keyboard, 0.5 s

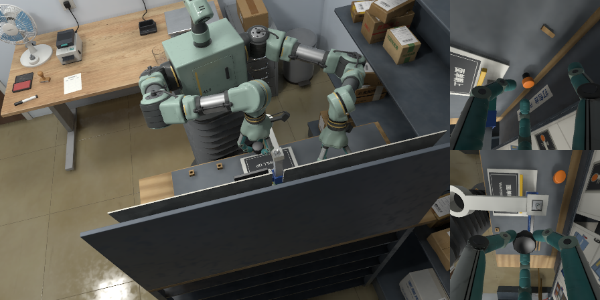R -11 940 658, 1 100 1, -29 1 -96, 33, tips 0 -24 146, 20 12 146, -23 13 146. L 226 1099 670, -13 91 -40, 95 0 -32, 73, tips 0 83 146, 21 -13 147, -22 -13 147. Base. Camera 2137, -10 82 57, 99 12 0

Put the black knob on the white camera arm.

R> d38 r8 s3 q8 x15 thumb 0 2 -1 index -3 -1 -2 middle 3 -2 -2
